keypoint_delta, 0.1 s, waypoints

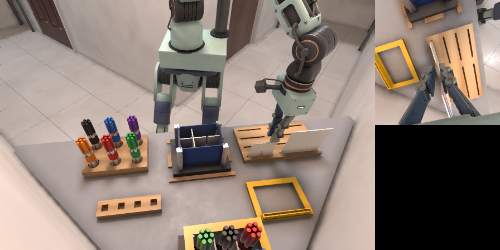R 261 499 430, 0 100 0, -10 0 100, 13. Base. Camera 625, 0 73 68, 100 0 0

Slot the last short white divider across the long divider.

R503507501502501500501501500 B500500500
